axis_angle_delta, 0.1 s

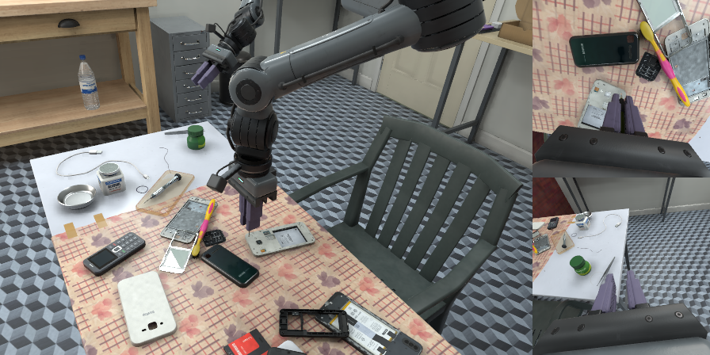R 454 -264 120, 77 28 -57, 35 -94 0, 22. L 526 310 49, 1 0 -100, 21 -98 0, 10. Base. Camera 782 882 579, -37 -74 -56, -91 41 5

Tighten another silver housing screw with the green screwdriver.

right position: 0.0 -0.1 0.0; rotation: 0.14 -0.18 0.97 0.1
left position: -0.1 0.1 -0.3; rotation: -0.01 0.02 -1.00 29.5; gripper: 0.0
